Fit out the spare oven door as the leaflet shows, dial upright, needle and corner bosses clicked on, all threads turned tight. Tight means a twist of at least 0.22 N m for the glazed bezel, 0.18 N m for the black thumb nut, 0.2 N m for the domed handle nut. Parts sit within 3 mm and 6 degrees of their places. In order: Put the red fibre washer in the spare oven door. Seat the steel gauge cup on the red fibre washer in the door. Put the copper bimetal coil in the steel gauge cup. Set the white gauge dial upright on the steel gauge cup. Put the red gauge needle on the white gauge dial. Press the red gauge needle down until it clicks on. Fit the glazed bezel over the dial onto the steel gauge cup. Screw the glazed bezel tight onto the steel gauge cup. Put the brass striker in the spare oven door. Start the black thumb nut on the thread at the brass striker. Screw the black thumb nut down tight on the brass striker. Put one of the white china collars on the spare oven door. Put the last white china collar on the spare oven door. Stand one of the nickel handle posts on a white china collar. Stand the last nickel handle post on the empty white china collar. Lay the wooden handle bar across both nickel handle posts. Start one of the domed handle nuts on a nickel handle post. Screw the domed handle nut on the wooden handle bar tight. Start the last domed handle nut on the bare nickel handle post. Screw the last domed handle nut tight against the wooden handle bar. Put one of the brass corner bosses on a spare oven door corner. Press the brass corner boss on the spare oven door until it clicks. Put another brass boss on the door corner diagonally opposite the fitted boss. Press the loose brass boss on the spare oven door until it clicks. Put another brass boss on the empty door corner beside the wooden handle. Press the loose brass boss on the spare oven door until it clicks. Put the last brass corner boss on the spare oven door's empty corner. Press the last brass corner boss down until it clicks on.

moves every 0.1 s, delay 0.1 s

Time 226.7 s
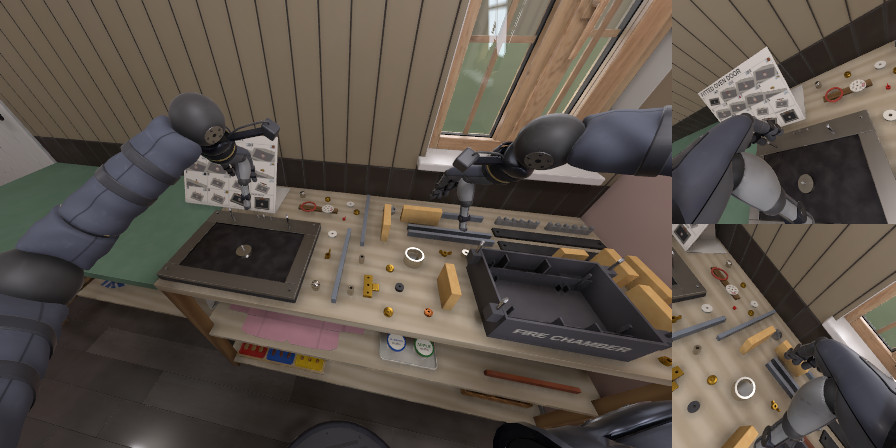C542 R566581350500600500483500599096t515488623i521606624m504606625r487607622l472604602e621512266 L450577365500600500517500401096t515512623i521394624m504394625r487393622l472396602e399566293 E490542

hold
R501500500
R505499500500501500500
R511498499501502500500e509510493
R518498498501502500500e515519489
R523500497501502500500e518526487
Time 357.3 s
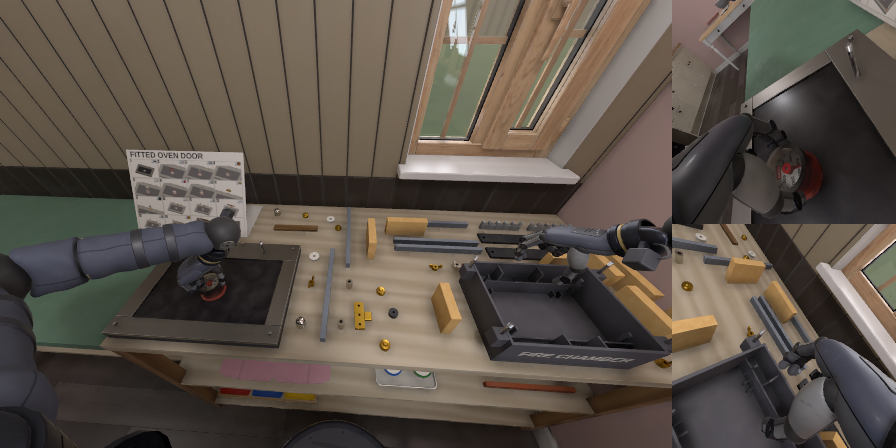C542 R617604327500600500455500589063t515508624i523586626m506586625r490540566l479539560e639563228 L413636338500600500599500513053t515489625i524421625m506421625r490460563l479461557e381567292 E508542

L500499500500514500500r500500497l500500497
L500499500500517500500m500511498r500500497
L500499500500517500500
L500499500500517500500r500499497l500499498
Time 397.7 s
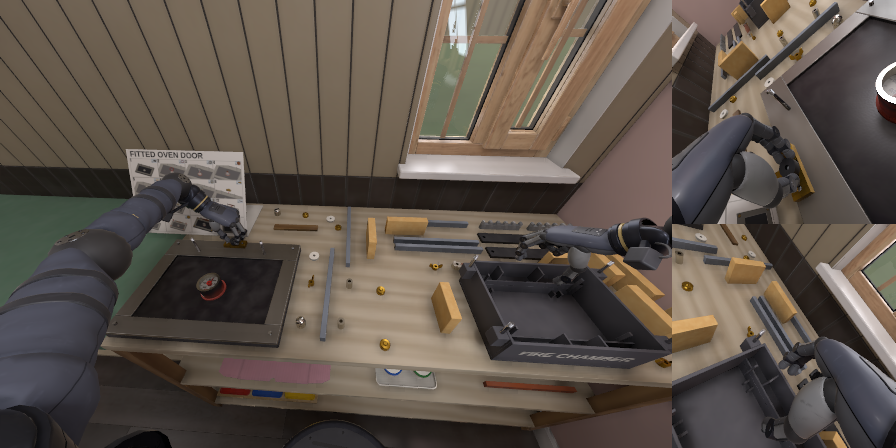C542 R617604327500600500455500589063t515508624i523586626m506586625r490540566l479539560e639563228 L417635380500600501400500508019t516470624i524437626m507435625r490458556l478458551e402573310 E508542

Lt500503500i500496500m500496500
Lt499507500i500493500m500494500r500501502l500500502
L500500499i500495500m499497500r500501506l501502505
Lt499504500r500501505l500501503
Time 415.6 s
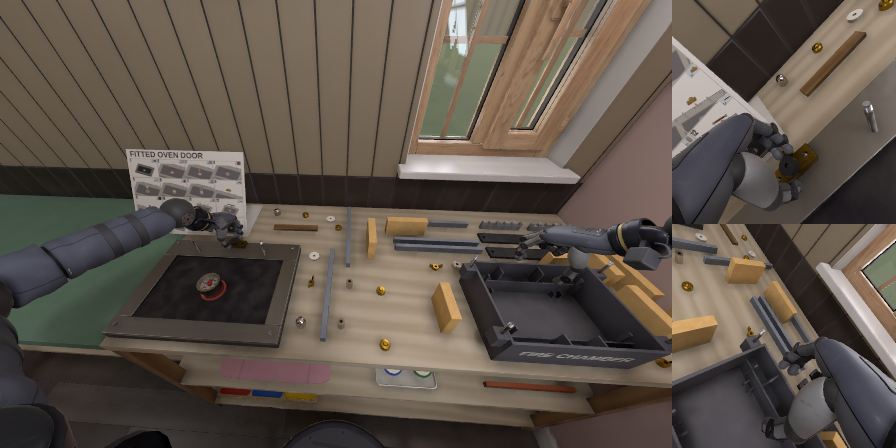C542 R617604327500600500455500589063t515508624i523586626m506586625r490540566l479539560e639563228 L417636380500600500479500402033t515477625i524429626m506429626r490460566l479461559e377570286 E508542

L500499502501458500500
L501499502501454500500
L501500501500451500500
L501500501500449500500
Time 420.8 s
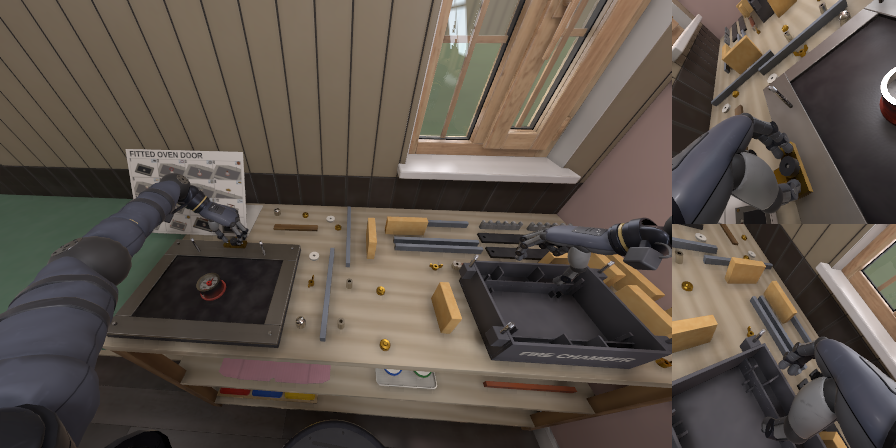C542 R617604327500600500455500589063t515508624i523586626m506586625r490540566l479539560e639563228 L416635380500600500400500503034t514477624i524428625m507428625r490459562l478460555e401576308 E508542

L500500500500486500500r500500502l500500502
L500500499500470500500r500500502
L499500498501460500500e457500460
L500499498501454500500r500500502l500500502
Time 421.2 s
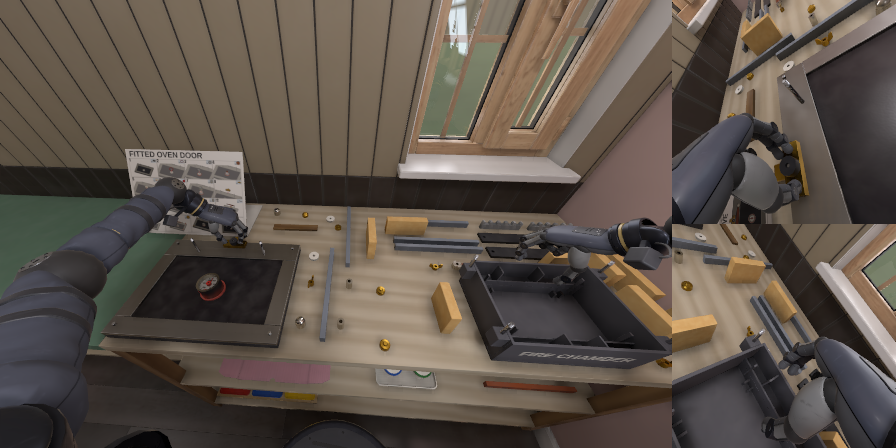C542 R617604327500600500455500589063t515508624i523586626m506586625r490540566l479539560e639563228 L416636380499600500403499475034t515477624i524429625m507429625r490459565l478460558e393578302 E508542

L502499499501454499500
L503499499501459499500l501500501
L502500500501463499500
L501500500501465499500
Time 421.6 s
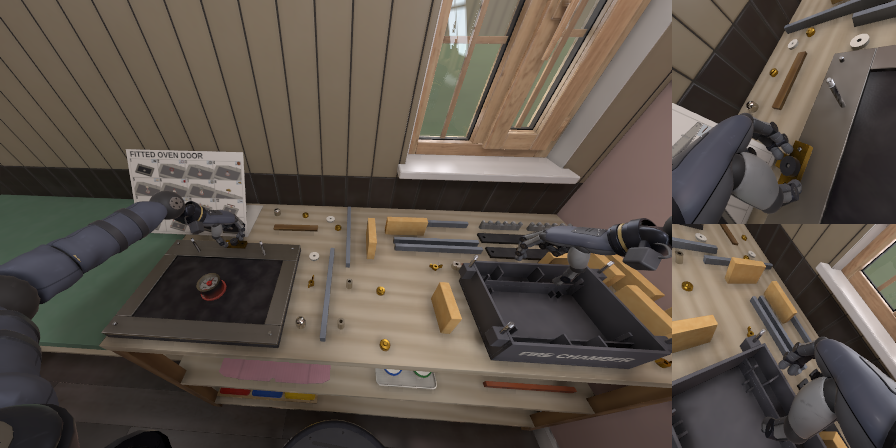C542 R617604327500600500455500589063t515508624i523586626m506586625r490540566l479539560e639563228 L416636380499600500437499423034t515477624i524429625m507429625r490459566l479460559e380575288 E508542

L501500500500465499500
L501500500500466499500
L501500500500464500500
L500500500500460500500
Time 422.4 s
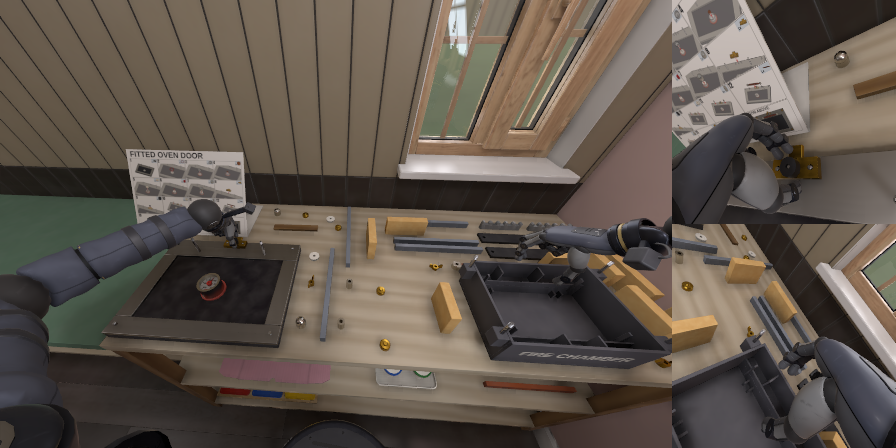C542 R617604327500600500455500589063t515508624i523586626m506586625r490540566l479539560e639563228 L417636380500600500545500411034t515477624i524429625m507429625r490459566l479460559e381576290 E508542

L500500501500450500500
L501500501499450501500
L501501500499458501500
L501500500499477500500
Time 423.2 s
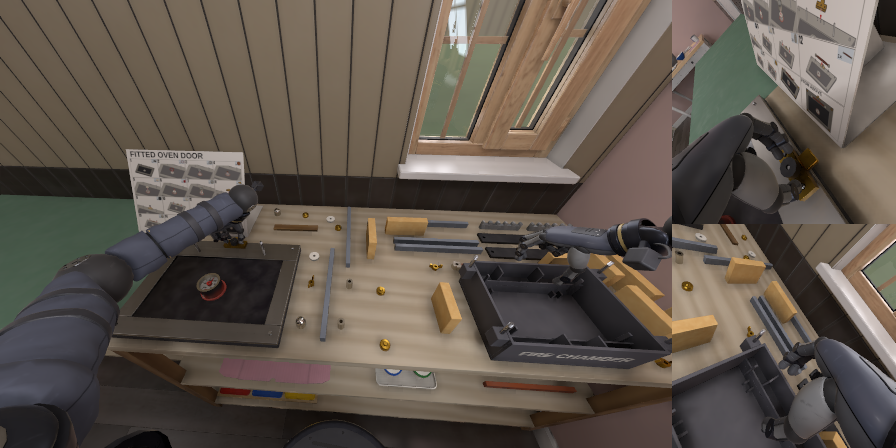C542 R617604327500600500455500589063t515508624i523586626m506586625r490540566l479539560e639563228 L417636381500600500597500475034t515477624i524429625m507429625r490459566l479460559e399583305 E508542

L501500500500500500500t500496500i500504500m500505500
hold
Li500504500m500505500
Lt500497500i500504500m500505500
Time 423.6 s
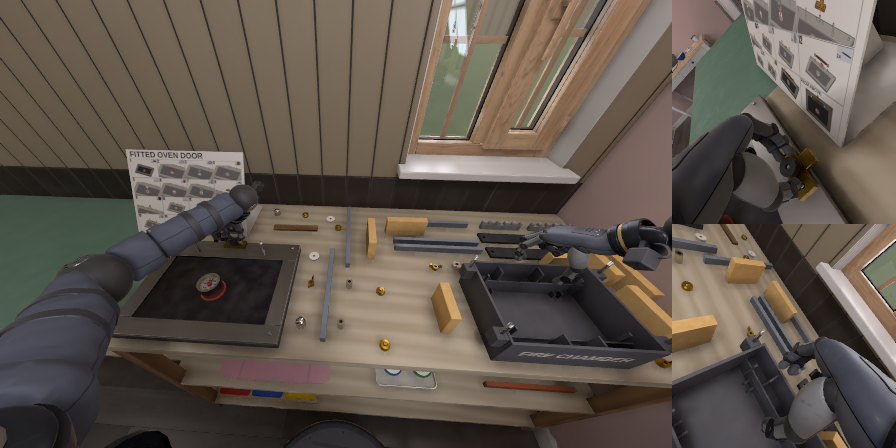C542 R617604327500600500455500589063t515508624i523586626m506586625r490540566l479539560e639563228 L417636380500600500597500475027t515474624i524432625m507433625r490459566l479460559e399583305 E508542

Lt500497500i500504500m500501500
Lt500497500i500504500
Lt500497500i500504500m500499499
Lt500497500i500499500
Lt500497500
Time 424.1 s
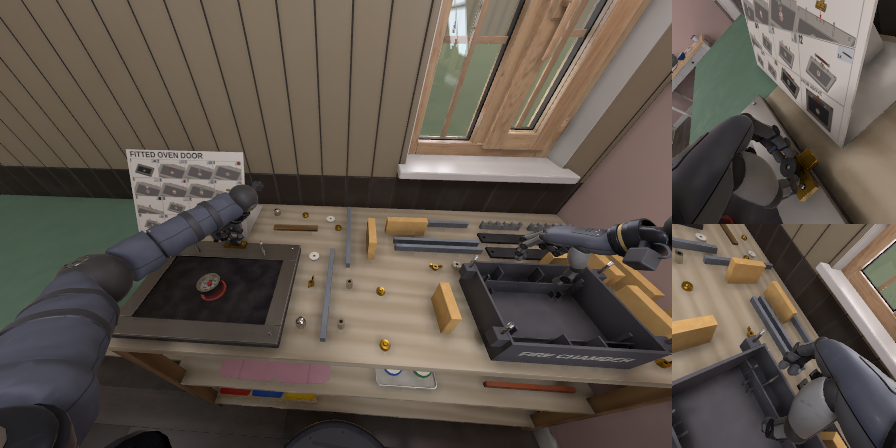C542 R617604327500600500455500589063t515508624i523586626m506586625r490540566l479539560e639563228 L417636380500600500597500475021t515470624i524436626m507433625r490459566l479460559e400583305 E508542

Lt500494498i499505499m499504499r500500499
Lt501487496i498510498m499508498r500500497l500500497
Lt501485495i498511497m499509497
L500500500500509500500t502481493i498512496m500510496r500500497
L500500499500530500500t502478492i498513496m500511496r500500497l501499498e475492483
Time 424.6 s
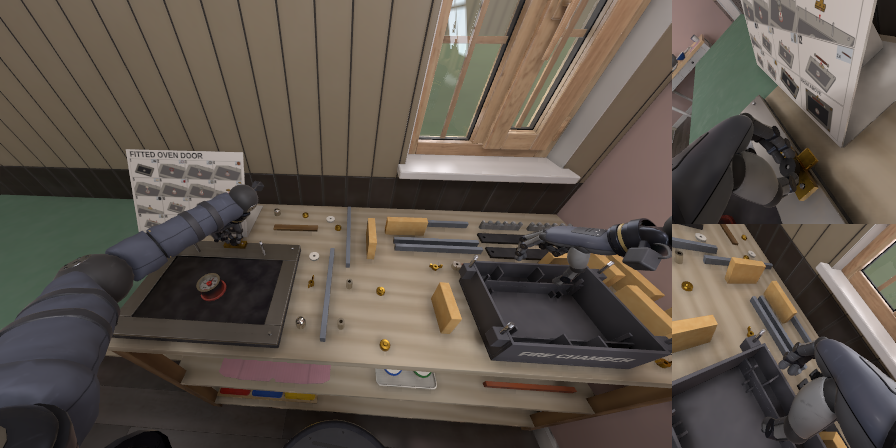C542 R617604327500600500455500589063t515508624i523586626m506586625r490540566l479539560e639563228 L417636380500600500597500475017t515468624i524437625m506435625r490459564l479460557e400583305 E508542

L499500499500547500500t502477491i498513495l501499498
L499500498500555500500t502476490i498514495m500512495r500500497l501499498
L499500498500556500500t502472488i497515494m500513494l500500498
L499500498500555500500t503469486i497516493m500515493r500499497l500500498e471482470
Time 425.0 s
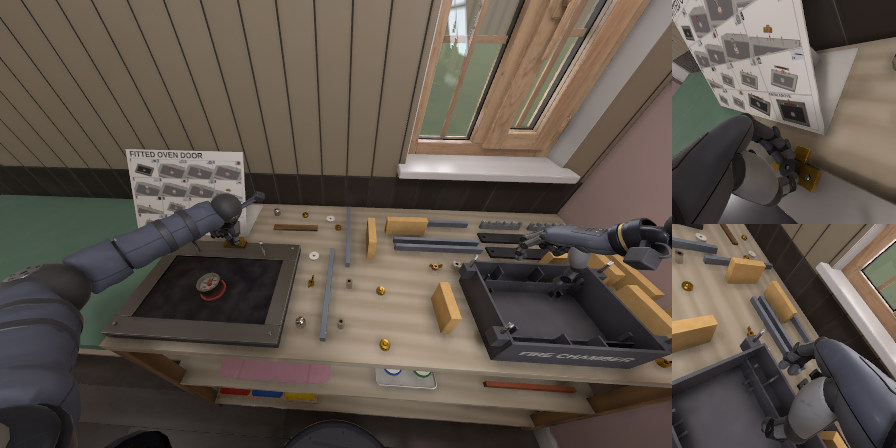C542 R617604327500600500455500589063t515508624i523586626m506586625r490540566l479539560e639563228 L417636380500600500566500425016t516468623i524439625m506435625r490459561l479459555e387579296 E508542

L499500499500551499500i497517493l500500498
L498500499500544499500r500499497l500499498e486484485
L498500499500538499500
L498500500500536500500
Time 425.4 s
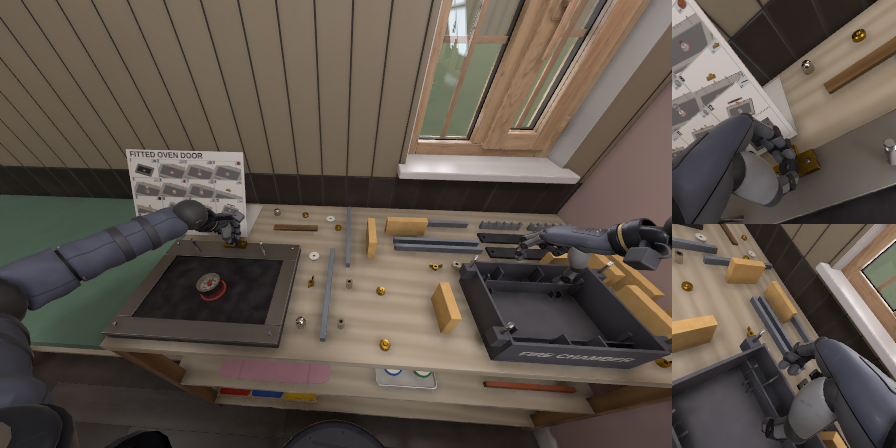C542 R617604327500600500455500589063t515508624i523586626m506586625r490540566l479539560e639563228 L417636380500600500498500400015t516467623i525439625m507435625r490459558l479459552e378573286 E508542

L498500500500535500500m498516493r500499499
L498500500500534500500
L498500500500535499500
L498500501500538499500
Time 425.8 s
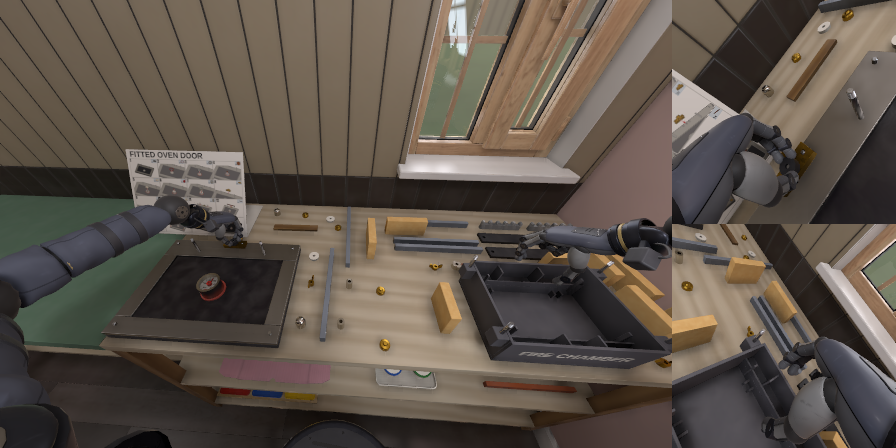C542 R617604327500600500455500589063t515508624i523586626m506586625r490540566l479539560e639563228 L417636380499600500448499414015t516467623i525439625m506435625r490458556l478458551e378572287 E508542

L498500501500541499500
L498500501500543500500
L498500501500543500500
L499500501500543500500
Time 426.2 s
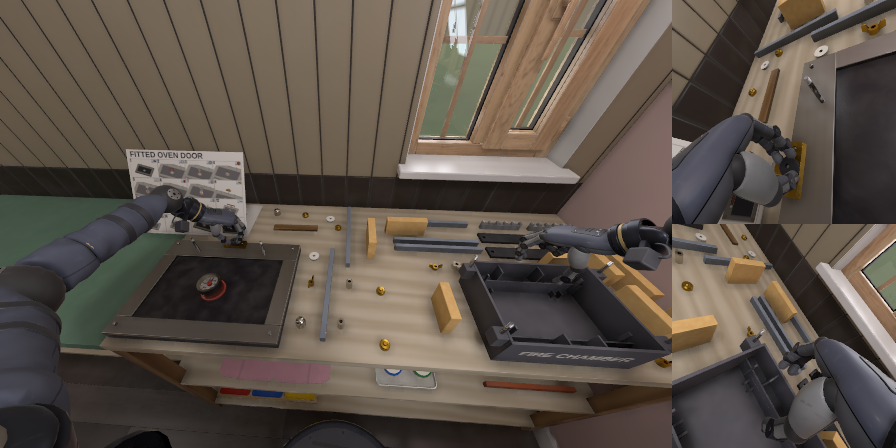C542 R617604327500600500455500589063t515508624i523586626m506586625r490540566l479539560e639563228 L416636380499600500409499458015t516466623i525438625m505435625r490458556l478458551e386576295 E508542

L499500501499532499500
L500499501499515500500
L500499500
hold
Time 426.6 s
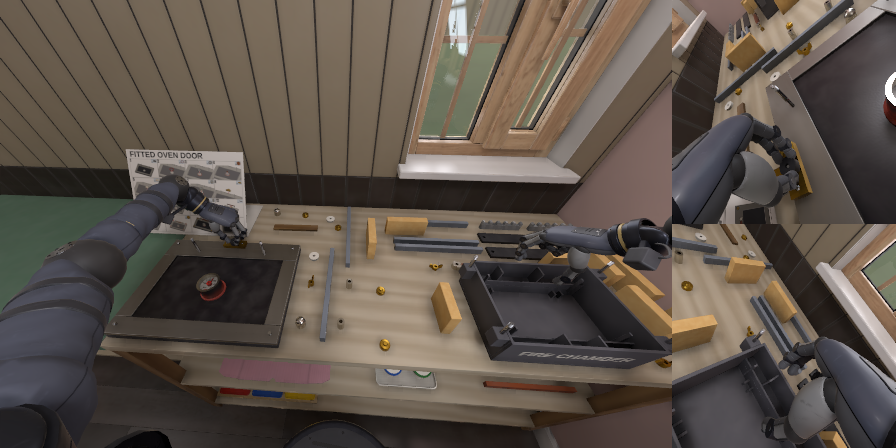C542 R617604327500600500455500589063t515508624i523586626m506586625r490540566l479539560e639563228 L416636380500600501400500501015t517466623i525438625m505435625r490458556l478458551e399576307 E508542

Lt501472487
Lt500486495i498508497m500508497
Lt500501500i500499500m500500501
Lt500501500i500498500m500498500
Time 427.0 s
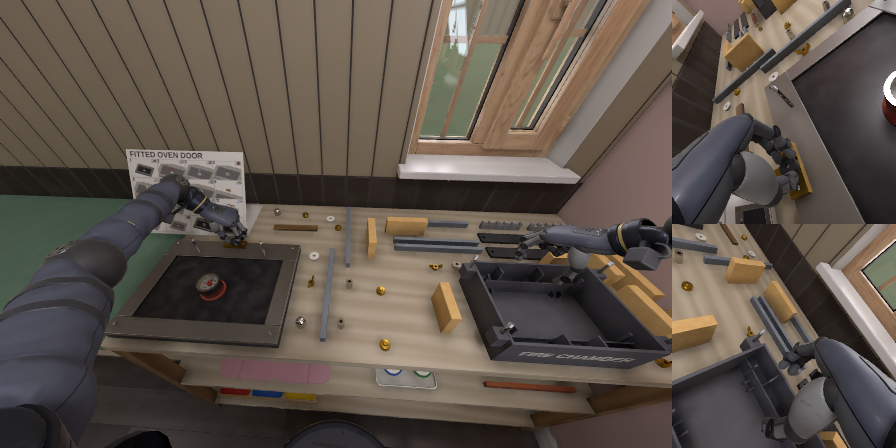C542 R617604327500600500455500589063t515508624i523586626m506586625r490540566l479539560e639563228 L416636380499600500400499501016t516467623i525438625m505435625r490458556l478458551e399576307 E508542

Lt500502500i500498500m500497500
Lt500503500i500497500m500497499
Lt500508500i500494500m500494500r500501502l500501501
Lt499507501i499494500m501496500r500501504l501503503
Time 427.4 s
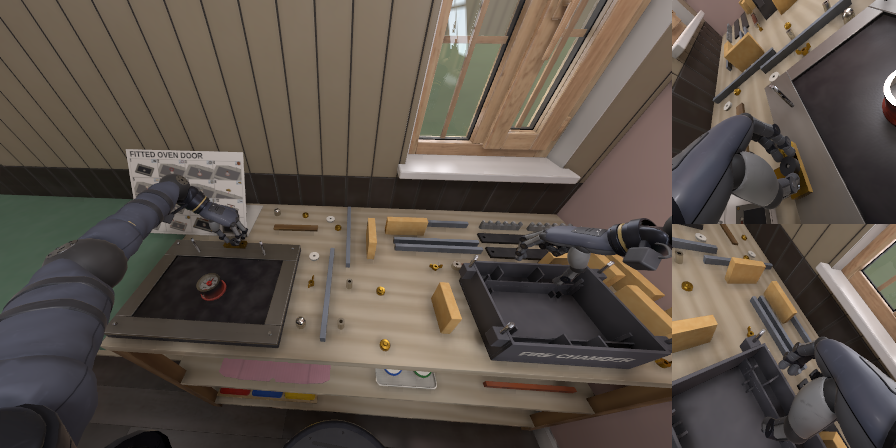C542 R617604327500600500455500589063t515508624i523586626m506586625r490540566l479539560e639563228 L416635380499600500400499501021t516470623i526435625m505432625r490458556l478458551e399576307 E508542

Lm501499500r500501503l500502505
Li499499500r500501506l500501503
Li499500500l500500502
L500501500500489500500r500501504l501500502
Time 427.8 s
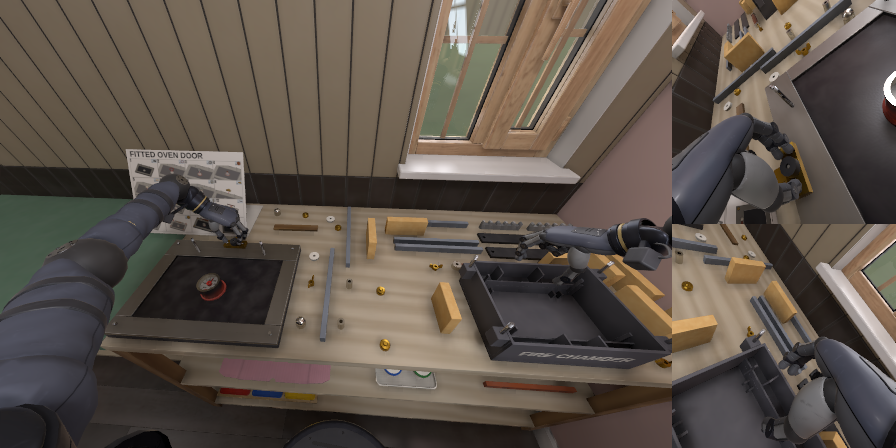C542 R617604327500600500455500589063t515508624i523586626m506586625r490540566l479539560e639563228 L416635380499600500400499501033t515477624i524429625m506429625r490459562l478461556e399576307 E508542

L500501500500472500500
L499500498500461499500r500500502l500500502
L500499498501456499500l500500502e462496462
L501499499501455500500t500501500
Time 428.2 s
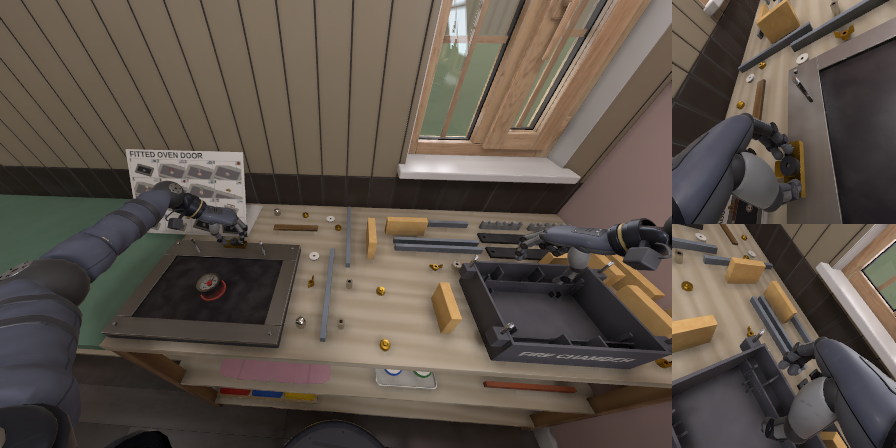C542 R617604327500600500455500589063t515508624i523586626m506586625r490540566l479539560e639563228 L416636380499600500408499460033t515477624i524429625m506429625r490460565l479461558e389578298 E508542

L502500499500458500500
L502500499500462499500l500500501
L501500499501464499500
L501500500501465499500
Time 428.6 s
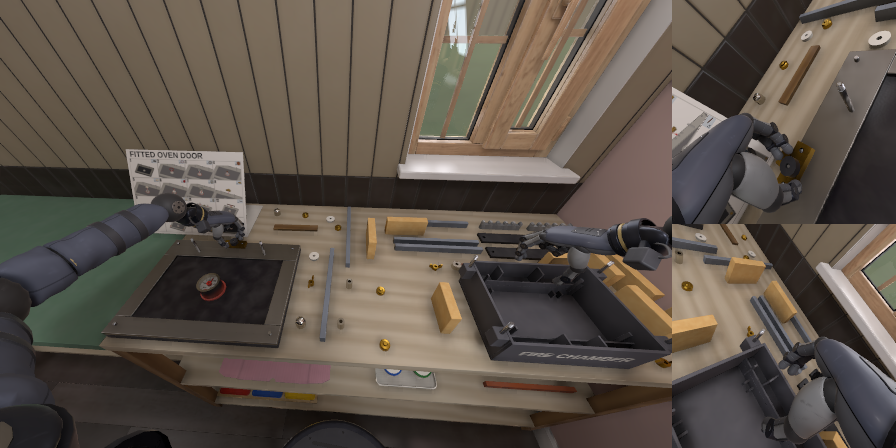C542 R617604327500600500455500589063t515508624i523586626m506586625r490540566l479539560e639563228 L416636380499600500442499419033t515477624i524429625m506429625r490460566l479461559e379574287 E508542

L501500500500464500500
L501500500500464500500
L501499501500460500500
L500499502500455500500
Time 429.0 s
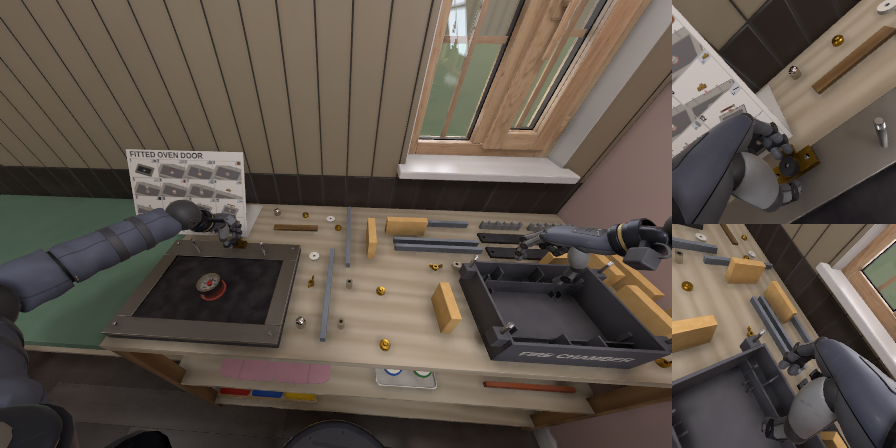C542 R617604327500600500455500589063t515508624i523586626m506586625r490540566l479539560e639563228 L417636379500600500490500401034t515478624i524429625m506429625r490460566l478461560e377573285 E508542

L501500502501451500500
L501500501501447500500
L501500501500446500500e532514532
L500500501499445500500
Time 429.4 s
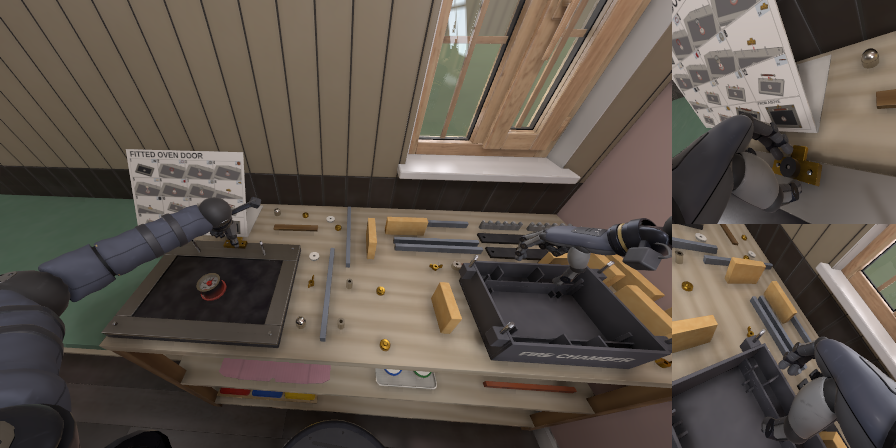C542 R617604327500600500455500589063t515508624i523586626m506586625r490540566l479539560e639563228 L417635380501600501565500424034t515478624i524429625m506429625r490460566l478461560e385578293 E508542

L500500501499455500500
L501501500499476501500
hold
L499500499
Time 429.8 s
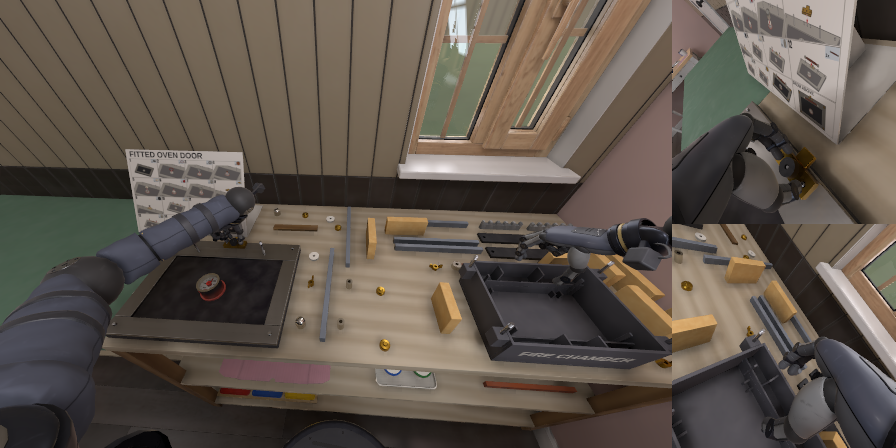C542 R617604327500600500455500589063t515508624i523586626m506586625r490540566l479539560e639563228 L417636380500600501594501465034t515478624i524429625m506429625r490460566l478461560e397583303 E508542

hold
Lt500495500i500504500m500504500
hold
Lt500495500i500505500m500504500
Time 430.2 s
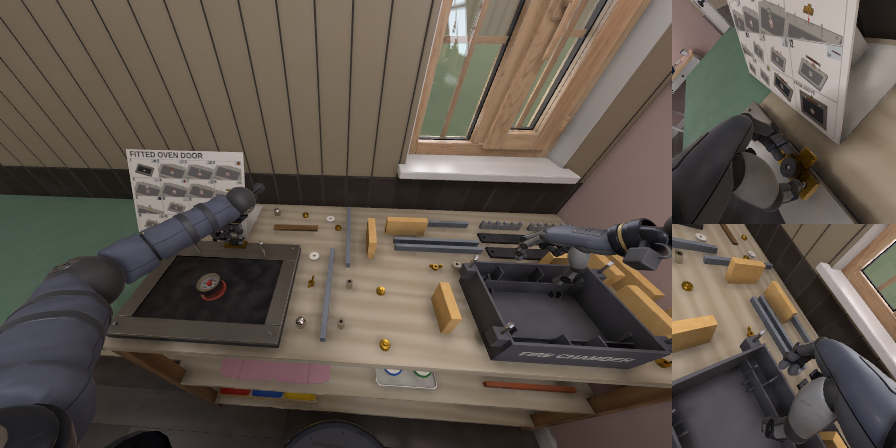C542 R617604327500600500455500589063t515508624i523586626m506586625r490540566l479539560e639563228 L417636380499600500594501465029t515475624i524431625m506431625r490460566l478461560e397583303 E508542

Lt500496500i500505500m500504500
Lt500496500i500505500m500504500
Lt500496500i500505500m500504500
Lt500496499i499502499m500501499
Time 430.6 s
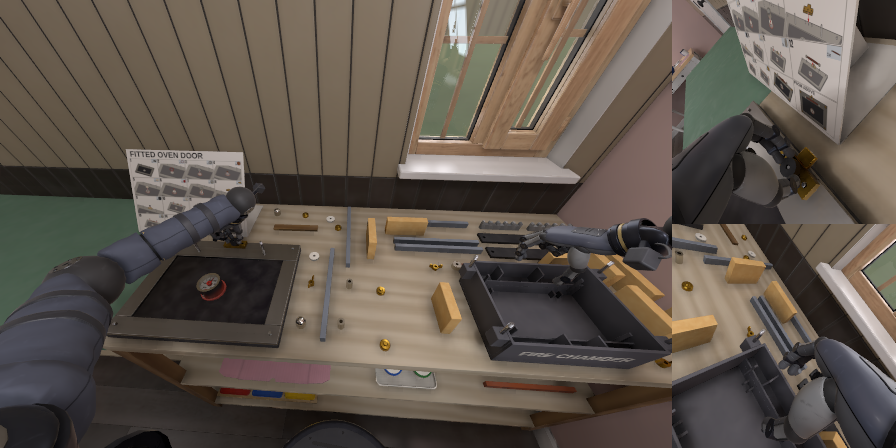C542 R617604327500600500455500589063t515508624i523586626m506586625r490540566l479539560e639563228 L417636381499600500594501465020t515471625i524436626m506435625r490460566l478461560e397583303 E508542

Lt501482494i498509497m500507497r500500498l501500498
Lt503470487i497515494m500513494r500500497
Lt504466484i498518493m499516493l501500497
L499500499500510500500i498519493m499517493r500500497l501500497
L499500499500529500500t502471487i497517494m499516493r500500497e476490483
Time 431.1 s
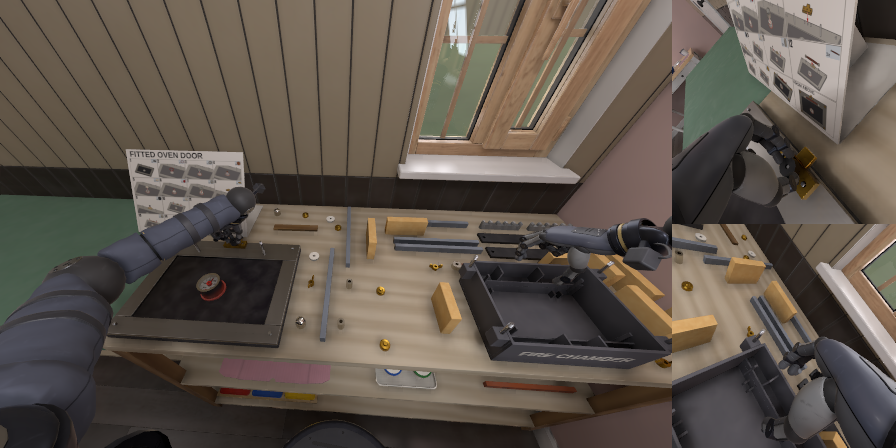C542 R617604327500600500455500589063t515508624i523586626m506586625r490540566l479539560e639563228 L417636380500600500594500465017t516468624i523437625m506436625r490460564l479461558e397583303 E508542

L498503497499545500500t501477490i497510496m501515494r500500497l500500498
L497503497499551500500t501476489i497510496m501515493r500500497l500500498
L497503497499552500500t501475488i498511496l500500498
L497504498500552500500m500516493r499499497l500499498
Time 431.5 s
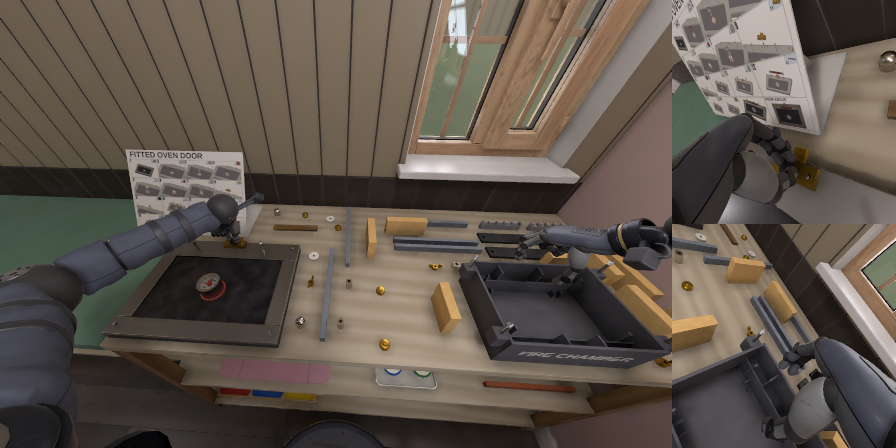C542 R617604327500600500455500589063t515508624i523586626m506586625r490540566l479539560e639563228 L418635381500600501568500426008t518462622i524442624m505436625r491460560l479461555e385578295 E508542

L497504498500549501500t501474487i497512495m500517492
L497504498500542501500e488486487
L497504499499538501500r500499499l500499499e494489495
L497504499500536500500e497495497
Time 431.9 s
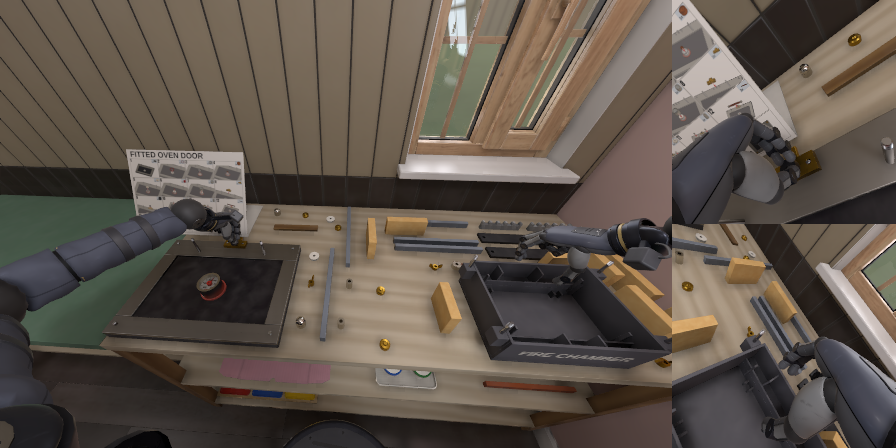C542 R617604327500600500455500589063t515508624i523586626m506586625r490540566l479539560e639563228 L418635380500600500495500400008t521462622i523442624m504437625r490459557l479460552e378573286 E508542

L496504499500535500500e501500502
L496504500500534501500t499474487r500499499l500499499
L497504500500536501500
L497504500500539500500
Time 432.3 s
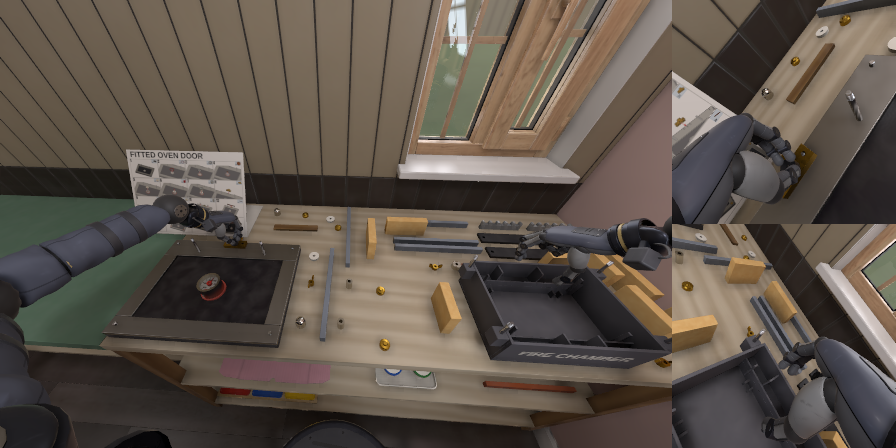C542 R617604327500600500455500589063t515508624i523586626m506586625r490540566l479539560e639563228 L417635380500600500447500415008t522462622i523442624m504437625r490458557l478459551e378572287 E508542

L497504500500542500500
L497504500500545501500
L498505500500546501500
L497505500500532501500
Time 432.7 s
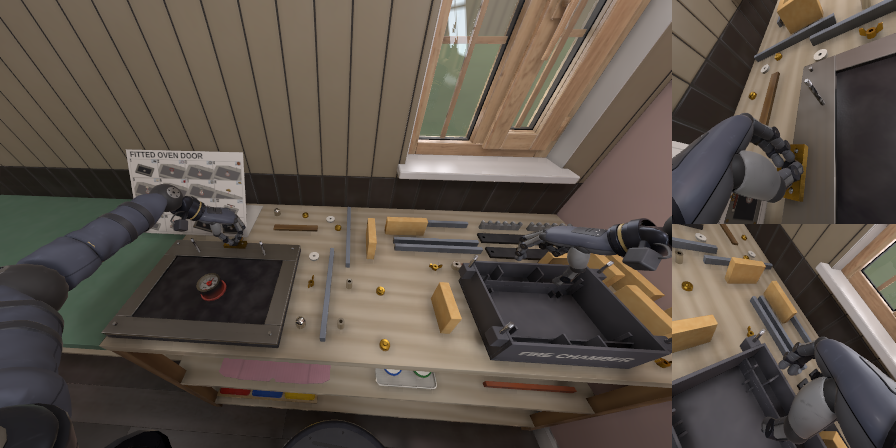C542 R617604327500600500455500589063t515508624i523586626m506586625r490540566l479539560e639563228 L417635380501600501412501453006t526461622i523441624m504439624r490458556l478458551e386577296 E508542

L497505500499513501500
L496505499499503501500
hold
L499501500500500500500
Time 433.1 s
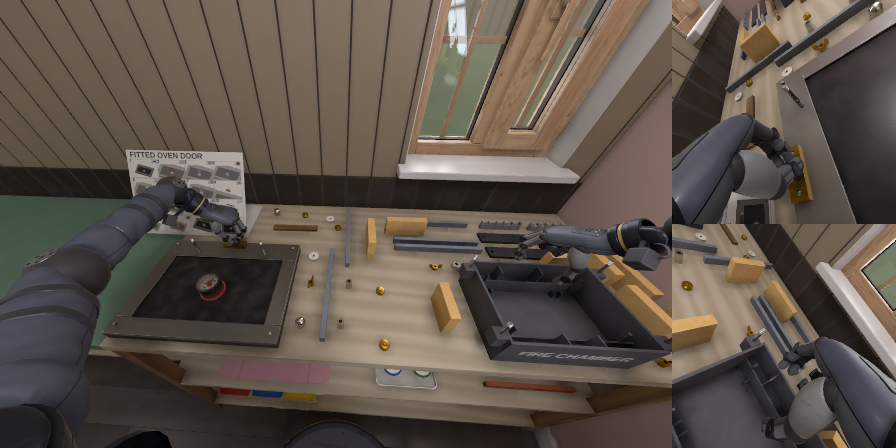C542 R617604327500600500455500589063t515508624i523586626m506586625r490540566l479539560e639563228 L417635381501600501401501487000t530457620i522444623m505442623r490458556l478458551e394577304 E508542

hold
Lt490481490m501509495r500499500
hold
L500500500500500500500
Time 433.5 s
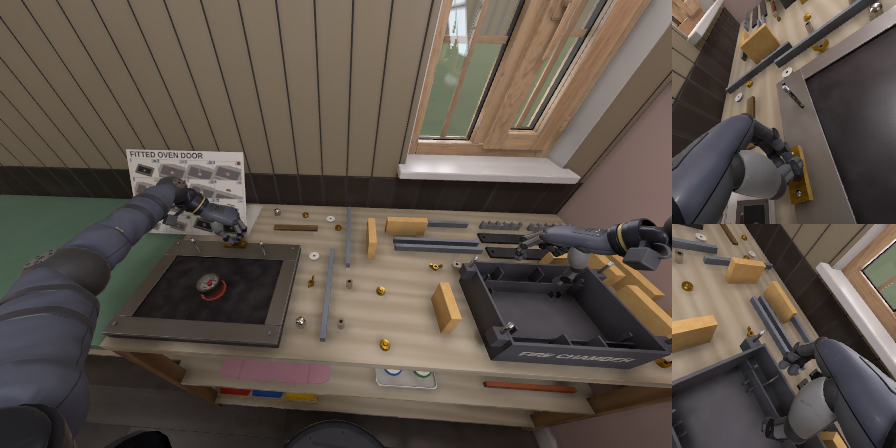C542 R617604327500600500455500589063t515508624i523586626m506586625r490540566l479539560e639563228 L418635380501600501401501487000t530456620i522444623m505442623r490457556l478458551e394577303 E508542

hold
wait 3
Lt492485492i500507497m500508496l500500501
Lt489499499i501498500m500500499r499500503
Lt487515504i502488502m501490502r500503505l500501504
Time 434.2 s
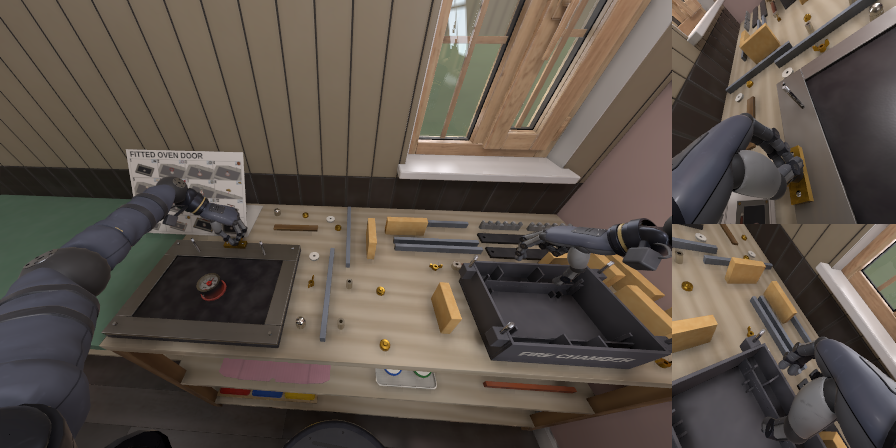C542 R617604327500600500455500589063t515508624i523586626m506586625r490540566l479539560e639563228 L418635380502600501401502487000t530456620i522445623m506442623r490457556l478458551e394577303 E508542

Lt486522505i501484503m501487502r500502505l501502505
Lt487525505i501485502m501488502
Lt485520502i500494501m500495501r500500502
Lt493508500r500500502l500500502
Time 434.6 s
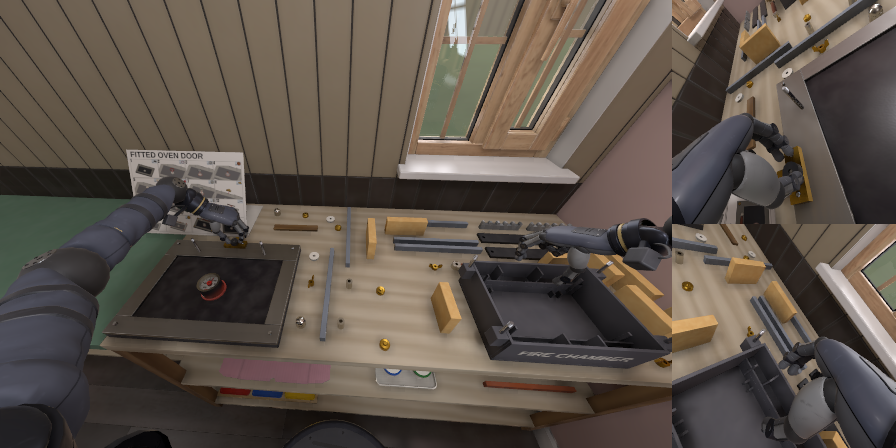C542 R617604327500600500455500589063t515508624i523586626m506586625r490540566l479539560e639563228 L417635380501600501401501487029t519474624i524430625m506430625r490459562l478460556e394577304 E508542

Lt499499500r500500502
L499500499500489501500t502495500r500500502l500500502
L496503499499469502500t503496500r500500502
L495503498499456501500r500500502
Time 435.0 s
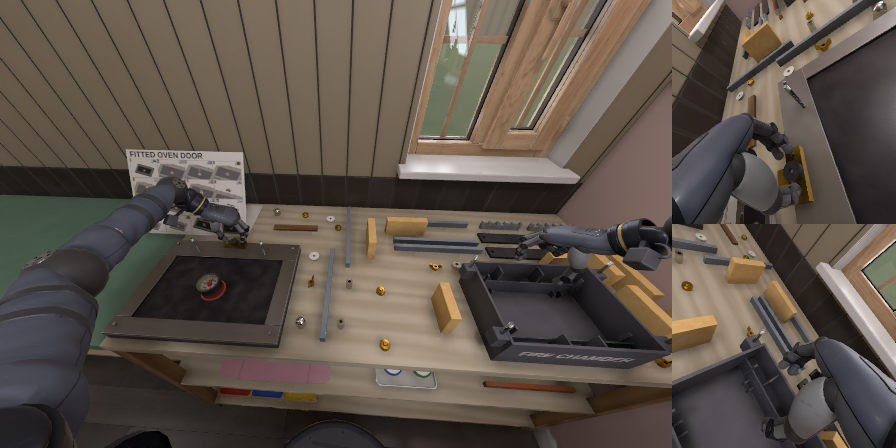C542 R617604327500600500455500589063t515508624i523586626m506586625r490540566l479539560e639563228 L417635380501600501402501481036t513479624i524429626m506429625r490459564l478460558e392577302 E508542

L497501498501455500500
L500499499501459500500l501501501
L502499500501472499500e487489486
L502500501500488499500
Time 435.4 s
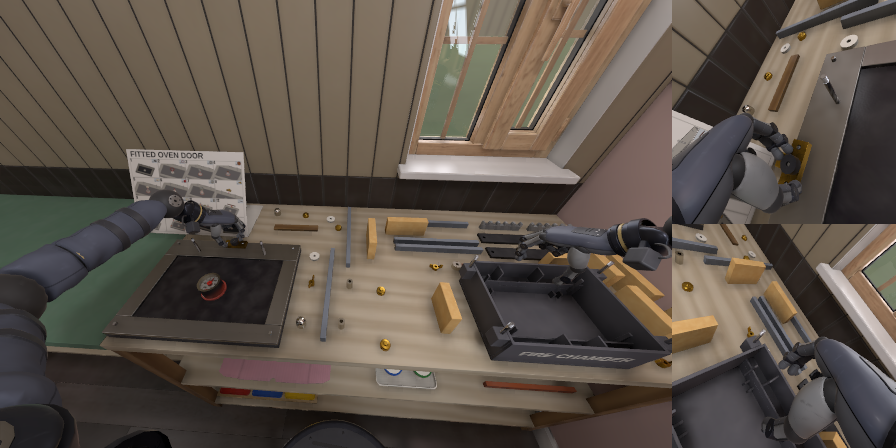C542 R617604327500600500455500589063t515508624i523586626m506586625r490540566l479539560e640563228 L416636380499600500431499427034t515478624i524429626m506429625r490459566l478460559e380575289 E508542

L500500501500497499500
hold
Lt500499500i500502500m500502500
L500500499t500496500i500505500m500505500
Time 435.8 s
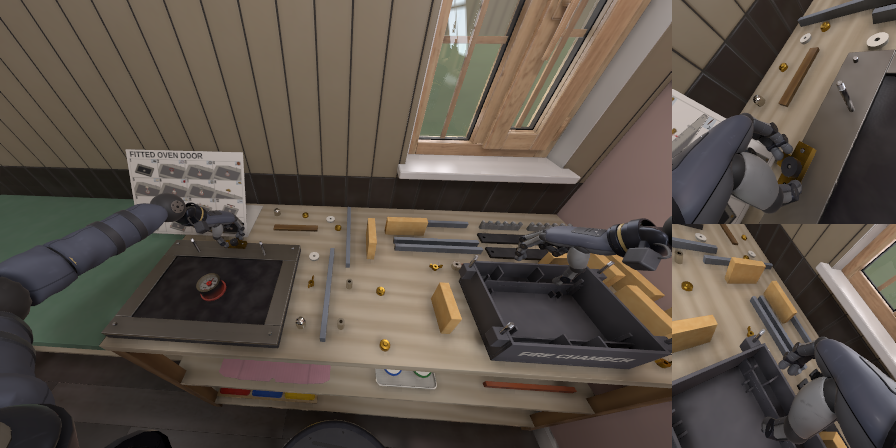C542 R617604327500600500455500589063t515508624i523586626m506586625r490540566l479539560e639563228 L416636380500600500440500420034t515478624i524429626m506429625r490459566l479461560e379574287 E508542

L500501499i500505500m500505500
L500501500t500496500i500506500m500505500
Lt500496500i500506500m500505500
Lt500496500i500501500m500505500
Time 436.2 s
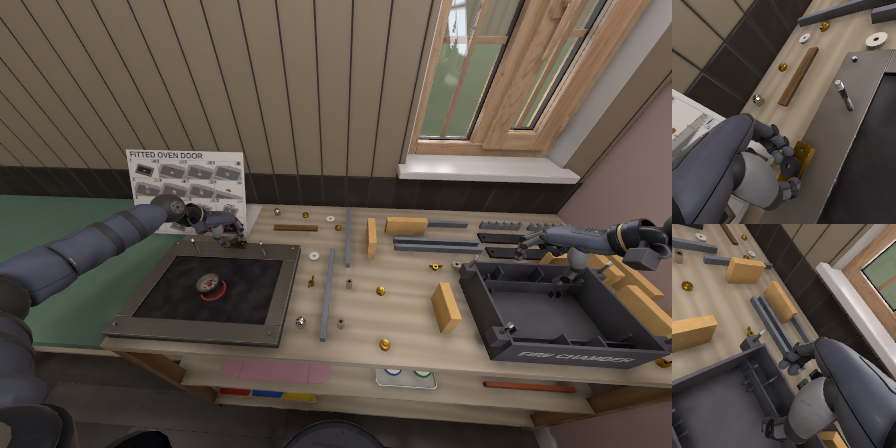C542 R617604327500600500455500589063t515508624i523586626m506586625r490540566l479539560e639563228 L416636380500600500440500420025t515474624i524434626m506434625r490459566l479461560e379574287 E508542

Lt500496500m500501499
L499501499500511501500t500496500m500500499
L499501499500526501500t500492498i499508498m500506498r500500499l500500499
L500500500500535500500t502480493i498516495m499514495r500500497l500500498
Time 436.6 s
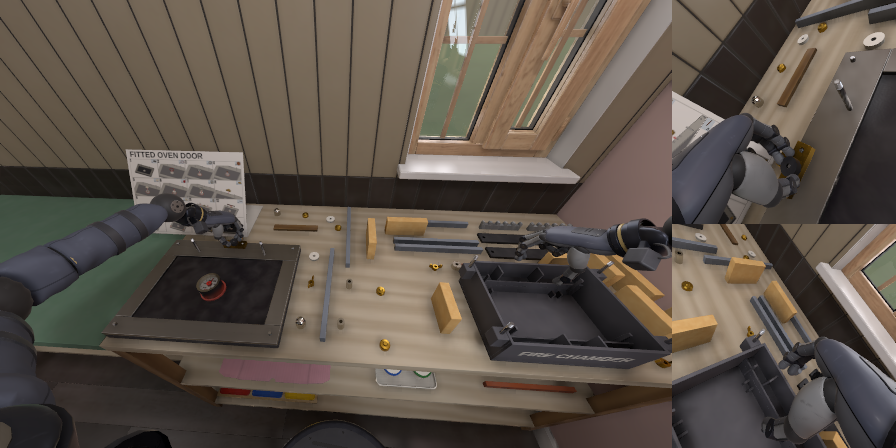C542 R617604327500600500455500589063t515508624i523586626m506586625r490540566l479539560e639563228 L416636380500600500435500424020t515470624i524434626m506435625r490459566l479461560e379574288 E508542

L500500500499537500500t503470486i497523492m499519492l501500497
L501500499500526500500t502469485r500500497
L501499498500512500500t499469486r500500497l501500497
L501499497t496469486r500500497
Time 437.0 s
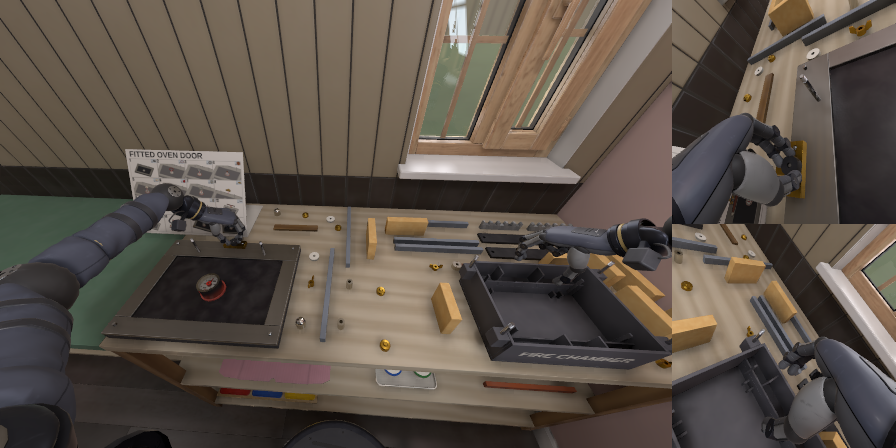C542 R617604327500600500455500589063t515508624i523586626m506586625r490540566l479539560e639563227 L416636380500600501408500461015t521468624i524436626m505440625r490460563l479461557e387578296 E508542

Lr500500497l500500498
Lt495470486r500500497l500500498
L501500497499508500500
L500500497499519500500t494470486r500499497l500499498
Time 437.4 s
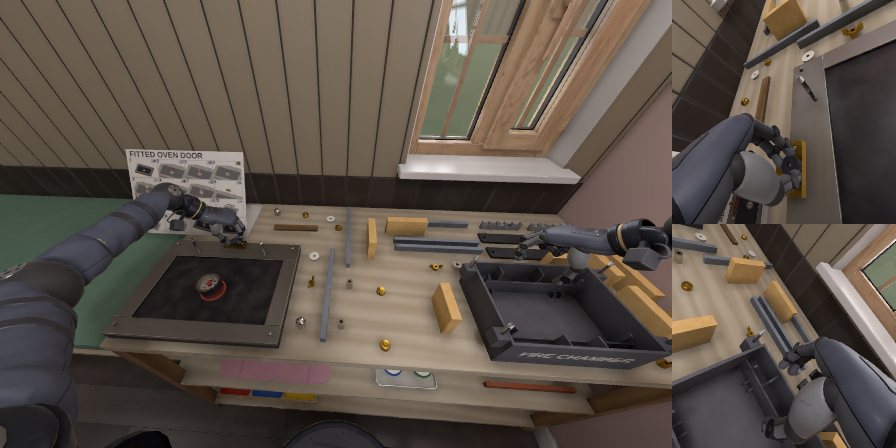C542 R617604327500600500455500589063t515508624i523586626m506586625r490540566l479539560e639563227 L416636380500600501407500463015t521467624i524436626m505440625r490460559l479461554e388578296 E508542

L501500497499518501500
L501499497499509501500
Lt492470486r499499499l500499499
hold
